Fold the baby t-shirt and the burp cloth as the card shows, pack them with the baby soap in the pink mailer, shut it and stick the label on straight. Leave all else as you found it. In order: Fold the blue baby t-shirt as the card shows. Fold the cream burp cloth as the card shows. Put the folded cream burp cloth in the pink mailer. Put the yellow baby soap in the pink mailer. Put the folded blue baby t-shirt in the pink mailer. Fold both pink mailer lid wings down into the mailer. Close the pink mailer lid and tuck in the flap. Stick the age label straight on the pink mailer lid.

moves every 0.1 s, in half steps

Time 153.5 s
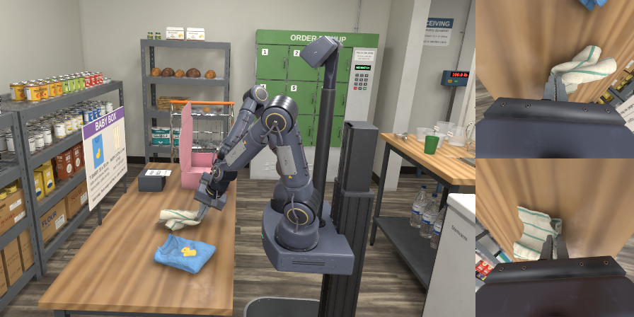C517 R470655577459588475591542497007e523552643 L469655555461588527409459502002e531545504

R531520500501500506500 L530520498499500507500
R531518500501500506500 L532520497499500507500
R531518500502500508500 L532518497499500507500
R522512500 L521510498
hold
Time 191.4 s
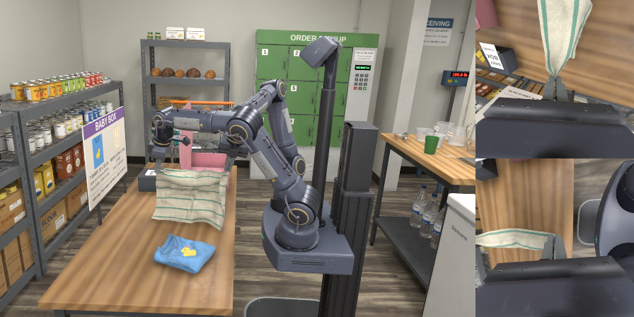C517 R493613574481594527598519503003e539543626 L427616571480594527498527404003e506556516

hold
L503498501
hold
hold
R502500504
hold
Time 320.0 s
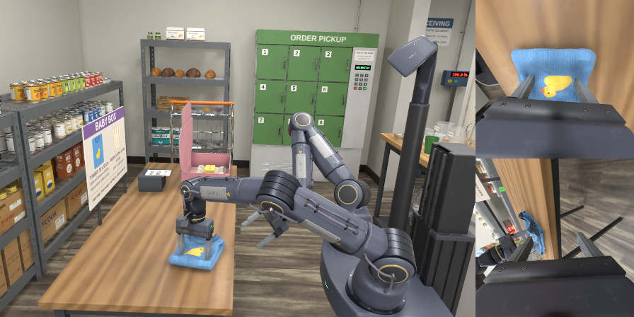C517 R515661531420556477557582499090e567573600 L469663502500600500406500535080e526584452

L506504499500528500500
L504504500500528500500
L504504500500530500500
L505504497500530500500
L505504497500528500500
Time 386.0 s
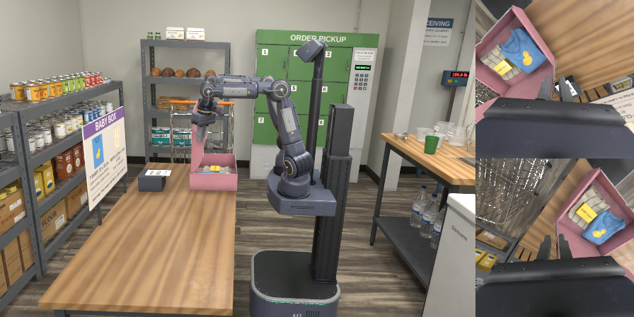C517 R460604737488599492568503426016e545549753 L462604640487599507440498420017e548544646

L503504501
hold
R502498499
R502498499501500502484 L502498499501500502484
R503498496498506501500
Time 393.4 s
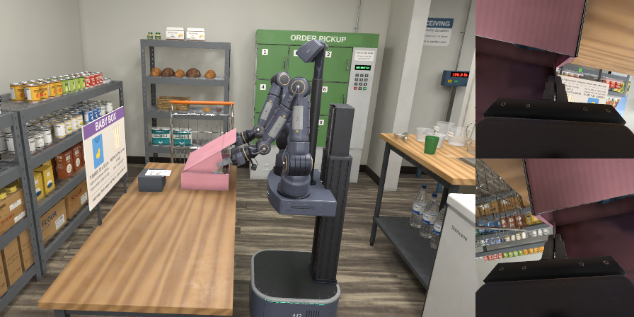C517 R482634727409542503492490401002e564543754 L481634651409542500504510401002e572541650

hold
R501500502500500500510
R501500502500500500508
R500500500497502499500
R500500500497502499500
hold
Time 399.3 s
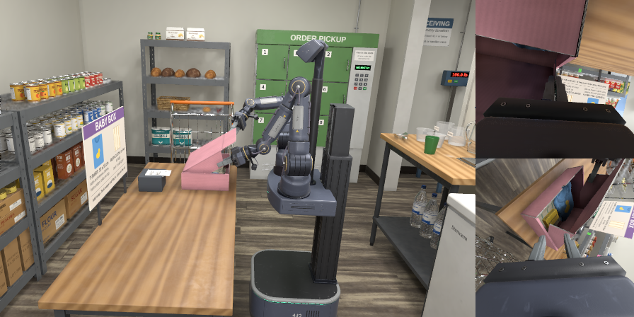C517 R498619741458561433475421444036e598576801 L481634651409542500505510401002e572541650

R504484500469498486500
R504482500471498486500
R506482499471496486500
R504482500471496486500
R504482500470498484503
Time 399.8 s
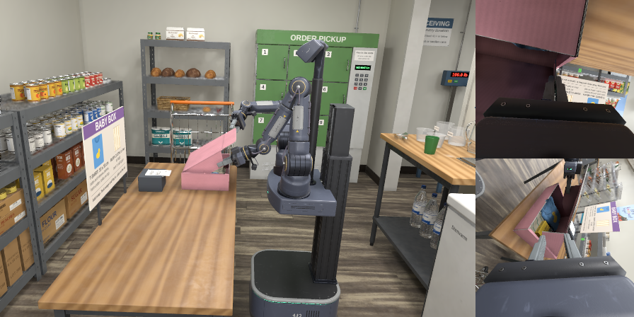C517 R499614741467544416464412468036e594585807 L481634651409542500505510401002e572541650

R504482500470498484500
R504482500471498486500
R504480500471496486500
R505480502471496486500
R505480502469498486500
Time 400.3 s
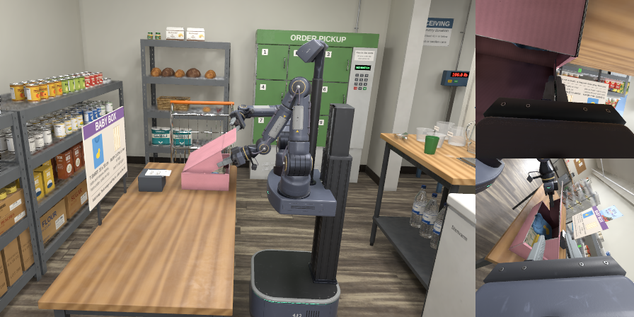C517 R500609742475523406452413492039e591594812 L481634651409542500505510401002e572541650

R504482498469496486500
R501488479475486490500
R497498459480476496500
R497502448482472500500
R497500453485474501500
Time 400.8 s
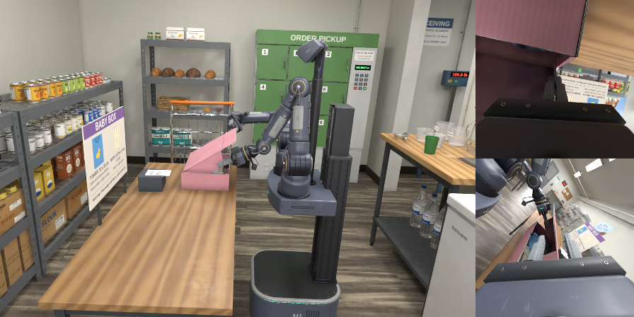C517 R499608735491505401447415501039e580605816 L481634651409542500505510401002e572541650

R498500470489482501500
hold
hold
hold
R501498497
hold
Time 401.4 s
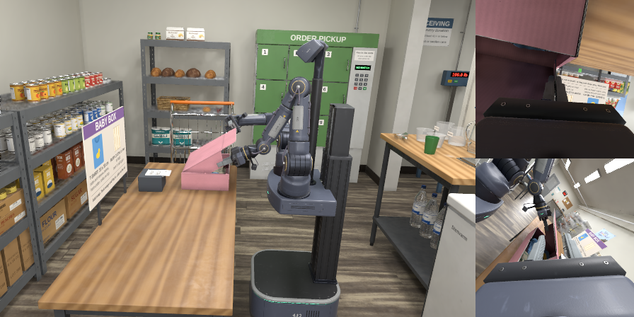C517 R499608732499500400447415501039e573609817 L481634651409542500505510401002e572541650

R501496497
hold
hold
hold
R501498484500500500493
R501498470500500500486
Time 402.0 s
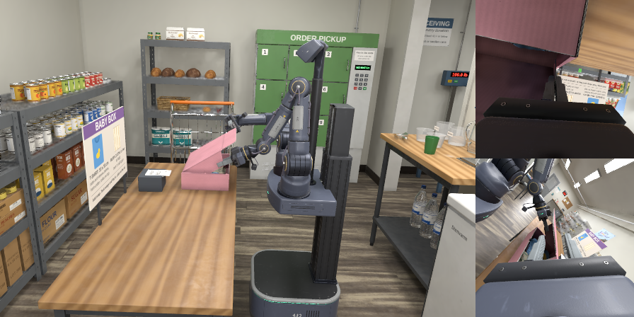C517 R499608731498500400447415501039e573608817 L481634651409542500505510401002e572541650

R502500463e487504500
R501500466501500502483e487504500
R501498466e487502500
R502498468
R501498479
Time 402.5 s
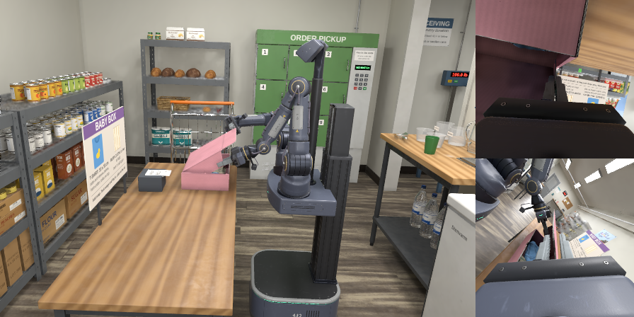C517 R499608722499500400448415501018e569609816 L481634651409542500505510401002e572541650

hold
hold
R502500499500500500495
hold
hold
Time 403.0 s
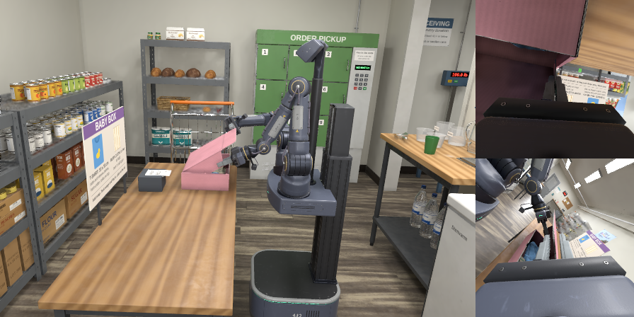C517 R499608721499500400447415501018e569609816 L481634651409542500505510401002e572541650

hold
hold
hold
R503498496502500499496
hold
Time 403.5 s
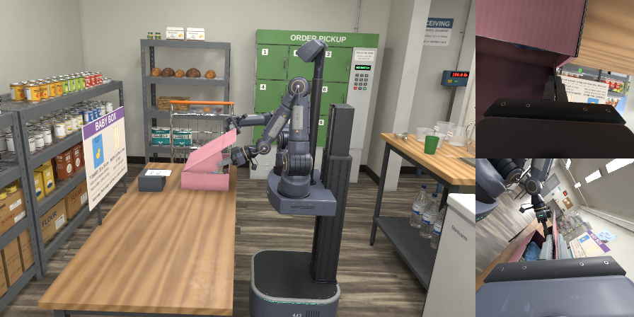C517 R499608721499500400447415500009e569608816 L481634651409542500505510401002e572541650

hold
hold
hold
R501498497500500500491
hold
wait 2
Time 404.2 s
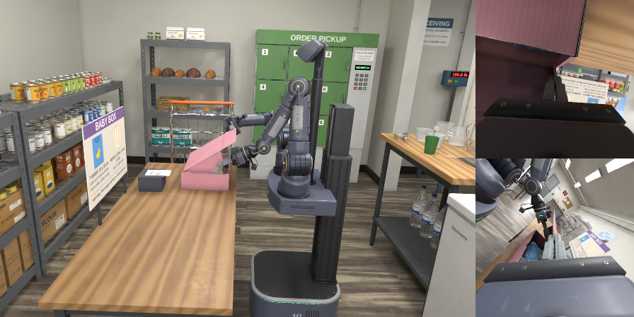C517 R499608721499500400447415501002e569608816 L481634651409542500505510401002e572541650

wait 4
L501500497502500499510
L501500497502500499508
R504500498
hold
hold
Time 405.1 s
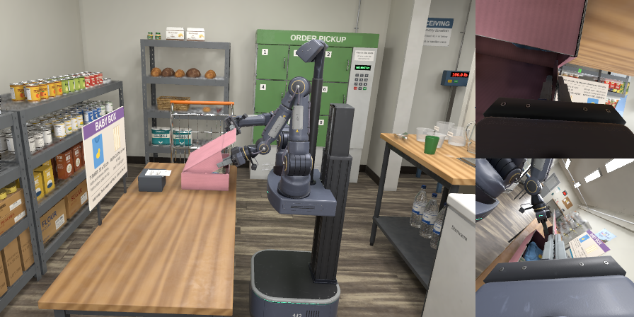C517 R499608721498500400447415501002e569609816 L481634651409542500505510401010e572541650

R503498496 L502500499
L502500499501500502510
hold
L502498499500500500500
L502498499
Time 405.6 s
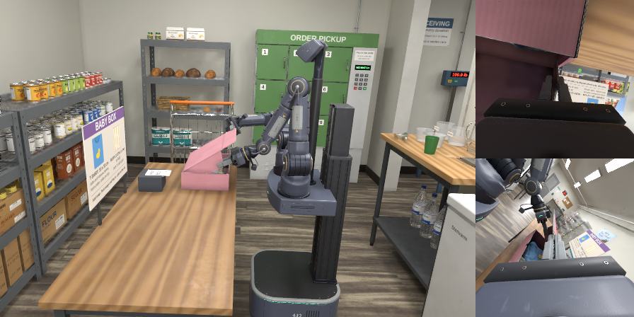C517 R499608721498500400447415501002e569609816 L481635651409542500505511401012e571541650

hold
hold
L502500499500500500510
hold
hold
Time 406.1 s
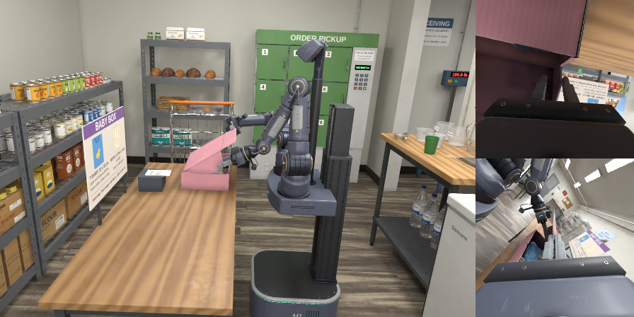C517 R499608721498500400447415501002e569608816 L481635651409543500505510401031e572541650

L503498496
L509494496
L523488497500500496500
L535484498501500493500
L538484497501500493500
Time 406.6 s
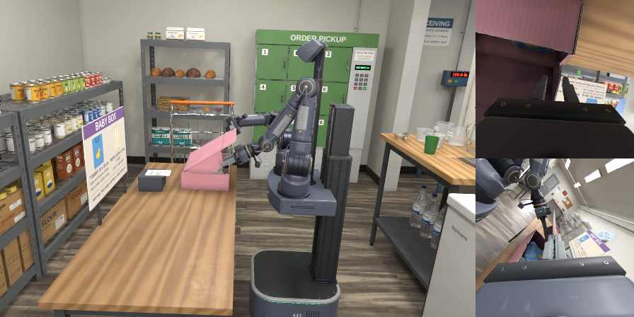C517 R499608721498500400447415501002e569609816 L486632651411546500505510401031e580540646

L537484497498500492500
L535484498500498491500
L528486488500500491500
L512492470499500489500
L503498456500500487500
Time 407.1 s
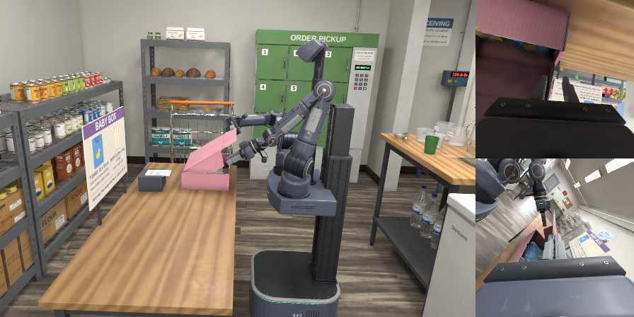C517 R499608721498500400447415501002e569609816 L493629647416554500506509401031e598543643

L498500452500500487500
L498500452500500487500
L500498451500498487500
R501500497 L501498462496502491500
L501494479489510496500
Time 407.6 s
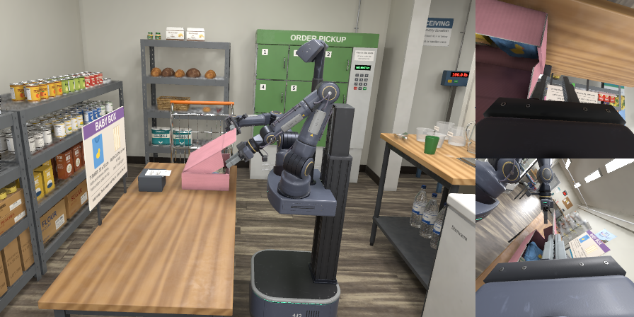C517 R499608721498500400447415501002e569609816 L492629636422563500505507400031e599543636

L503490492486516498503e512506507
L503486496484520499500e515506522
L500482496479526502505e514506524
L500482496477530503500e511504517
L502486495479528502505e507504514
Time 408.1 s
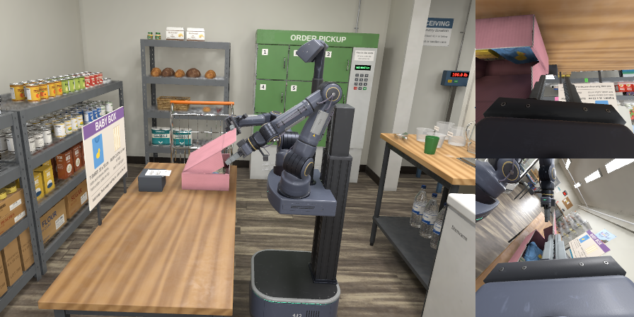C517 R499608721499500400447415501002e569609816 L493626635423563505486491401036e602544639

L502488495479526502500e505504515
L502486495478528500500e503504519
L502486495478528500500e502504521
L502486495478526500504e499502521
L501486493480526501500e497502521
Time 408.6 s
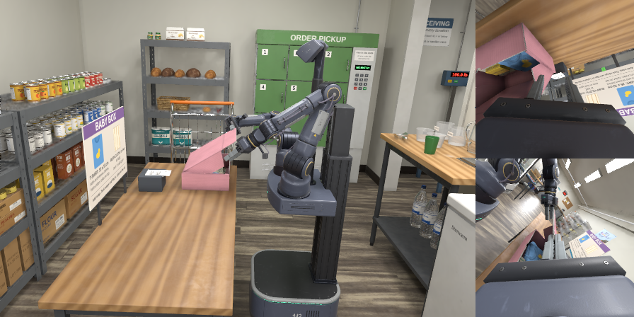C517 R499608721499500400447415501002e569609816 L493622634425565512460470413042e603545644

L503486492480526501500e495502521
L504486494478528500500e493502521
L502486495478526500503e493500521
L502488495480526501500e490500521
L502486495480526501500e489500519
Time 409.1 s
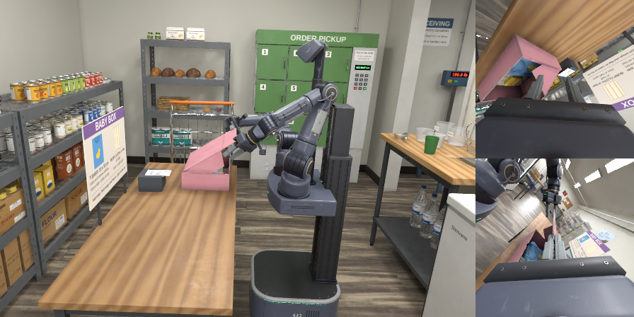C517 R499608721499500400447415501002e569609816 L493618633429568518440455434045e601545650

L503486492479526502500e489500519
L503486492478528500504e487500520
L504488494479526499500e485500519
L502486495480526501500e485500519
L502486495479526502500e485500519
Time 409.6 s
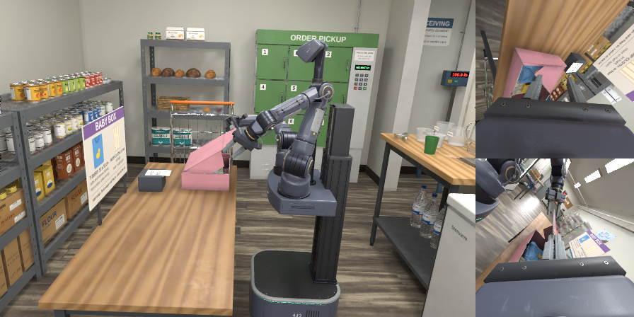C517 R499608721499500400447415501002e569609816 L494615632433572521427444461049e597545655

L504488494479526502504e485502519
L503486492479526499500e484502517
L503486492479526499500e487500509
L503486492480526501500e496496496
L503488492480526501500
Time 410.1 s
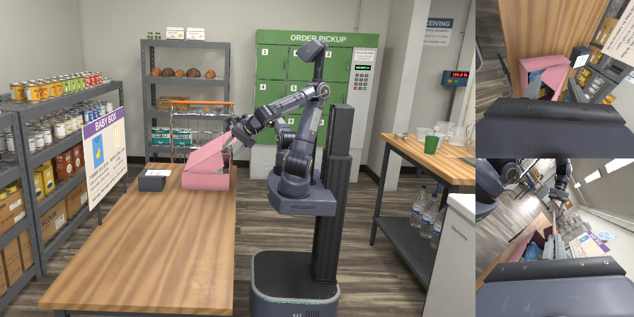C517 R499608721499500400447415501002e569609816 L494611630439576522421439493053e594545658

L502492495485520501500
L503496496494510501503
hold
hold
hold
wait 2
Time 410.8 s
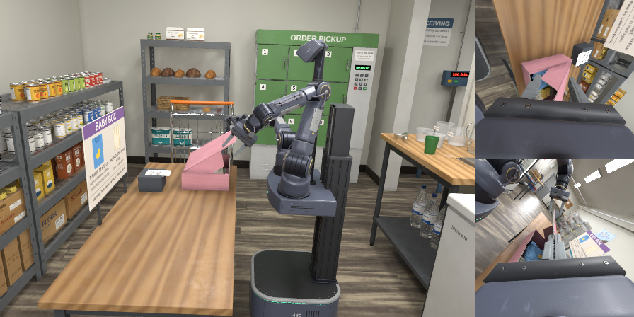C517 R499608721499500400447415501002e569609816 L494610630440577522421438501056e594545656

hold
hold
L501500497
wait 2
R504502498501500506500
R504504498502500513500
R505508497501500520500
R507510496502500526500
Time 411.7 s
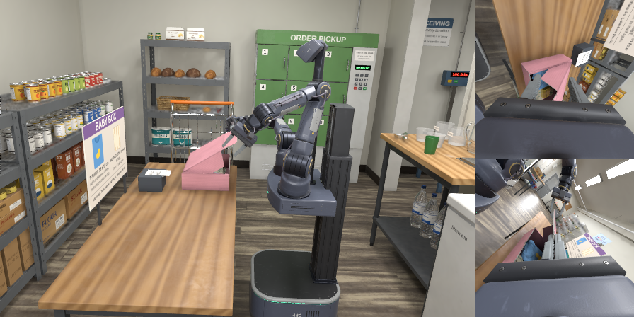C517 R500609721499500400457410501002e569611817 L494610630440577522421438501056e594545656

R508512498502500530500
R506514499503500532500
R505514497501500533500
R504514498502500535500
R504514498502500535500
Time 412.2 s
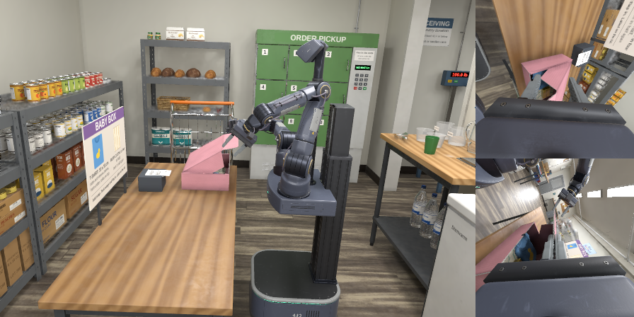C517 R501613721499500400484401500002e570619818 L494610630440577522421438501056e594545656

R504514498502502535500
R502514499502502535500e503522501
R501514497502500535500e500510500
R499514498502500535500e500500500
R499514498502500535500e501498502
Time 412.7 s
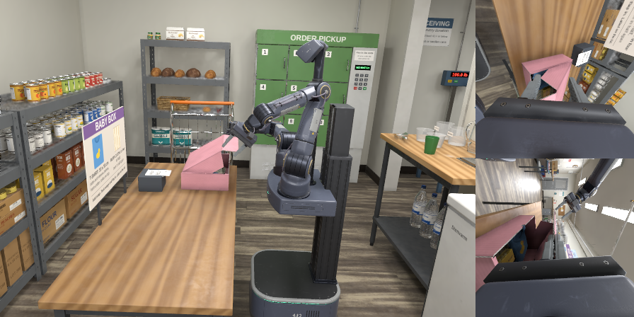C517 R501617721498500400512401500002e570624818 L494610630440577522421438501056e594545656

R499514498502500535500e500498500
R499512498501500533500e501500502
R499508498502500521500e501500502
Re500498500
hold
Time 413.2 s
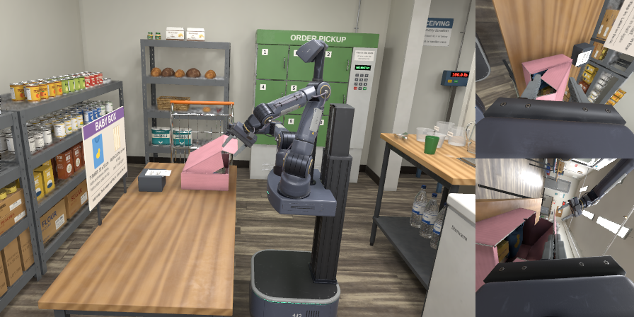C517 R500620721499500400532405500002e569624818 L494610630440577522421438501056e594545656

hold
R499504498501500515500e498502501
R496510497502500530500e496502500
R495512498502502535500e495510498
R493512499502502535500e496508500
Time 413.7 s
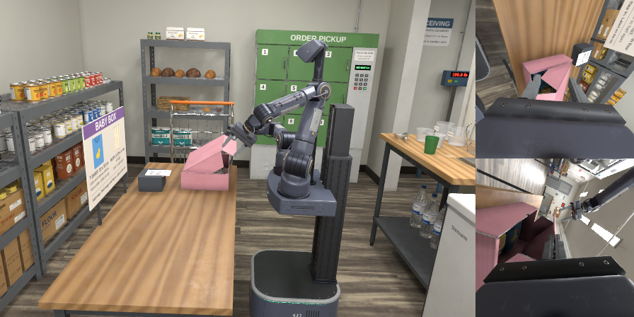C517 R499622721499500400549413499002e569625818 L494610630440577522421438501056e594545656

R492512497502502535500e495502498
R492512497502500535500e494496501
R492512497502500535500e493498499
R490510498502500535500e491498500
R490508498502500535500e490496498
